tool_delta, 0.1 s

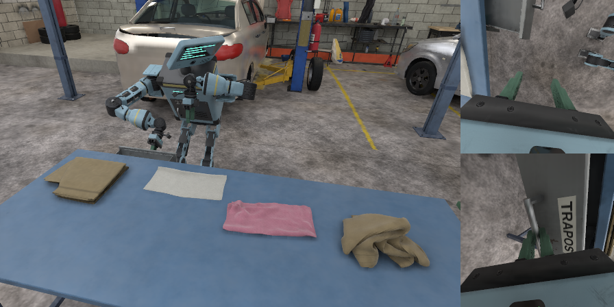R -446 866 1406, -15 64 -75, -13 -76 -63, 11. L -207 629 1420, -3 99 -16, 21 16 96, 58. Base. Camera 1588, 1 51 86, 100 -2 0

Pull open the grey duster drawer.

R500487484501500499489 L500500500500500500500 B500500500
